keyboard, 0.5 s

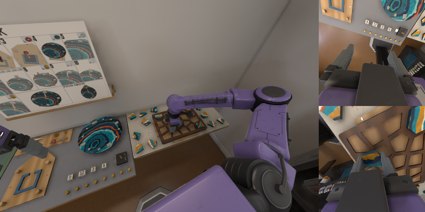R 75 566 360, -1 100 0, -13 0 99, 46. L -388 319 92, 0 100 0, 90 0 43, 94. Base. Camera 631, 0 72 69, 100 0 0

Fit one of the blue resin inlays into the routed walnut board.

R> d62 f5 w3 e46 x9
